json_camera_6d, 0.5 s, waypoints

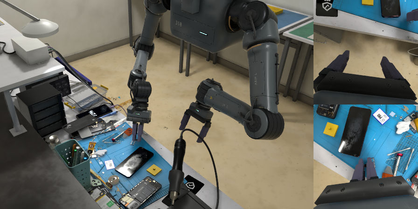R -84 143 1337, -10 99 12, -98 -12 17, 12. L 145 122 1331, -36 90 26, -65 -44 63, 94. Base. Camera 910, 1 -82 -57
{"right": {"position": [-0.084, 0.143, 1.337], "rotation": [-0.182, 0.101, -0.978, -0.978, -0.123, 0.169], "gripper": 0.012}, "left": {"position": [0.145, 0.122, 1.331], "rotation": [-0.676, -0.054, -0.735, -0.645, -0.439, 0.626], "gripper": 0.094}, "base": [0.000, 0.000, 0.000]}

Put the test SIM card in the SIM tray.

{"right": {"position": [-0.102, 0.152, 1.345], "rotation": [-0.184, 0.101, -0.978, -0.977, -0.125, 0.171], "gripper": 0.009}, "left": {"position": [0.145, 0.122, 1.330], "rotation": [-0.676, -0.054, -0.735, -0.645, -0.439, 0.626], "gripper": 0.094}, "base": [0.000, -0.001, 0.000]}
